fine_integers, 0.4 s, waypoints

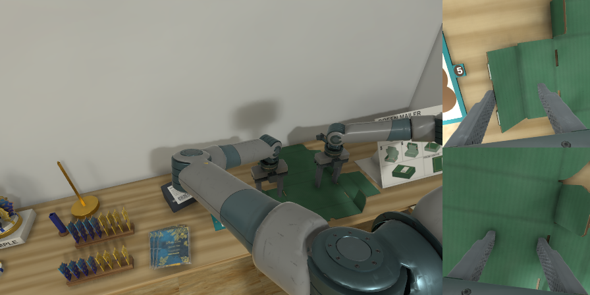R 658 -156 795, 0 0 -100, 0 -100 0, 70. L 619 124 836, 0 -5 -100, 0 -100 5, 71. Base. Camera -53 408 1645, 79 -12 -60, -22 -97 -8
65792,-15572,79479,31401,12,-11,6978,61879,12351,83646,30938,9,55,7135,0,0,0

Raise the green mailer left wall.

65787,-15555,78284,31373,8,2,7040,61936,12545,83375,30752,-13,29,6970,2,3,-2
